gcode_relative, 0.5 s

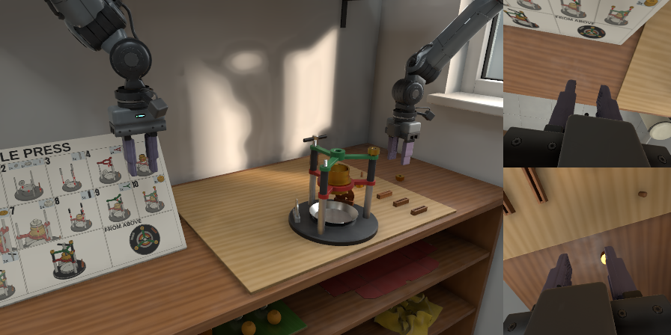R 161 -423 99, 0 0 -100, 99 -11 0, 46. L 140 379 237, 0 0 -100, 0 -100 0, 30. Base. Camera -580 556 505, 80 -48 -36, -51 -86 -1

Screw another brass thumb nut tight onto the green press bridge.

T1 G91 G1 X24.9 Y-52.7 Z-38.9 A0.1 B0.0 C32.7 S46.0
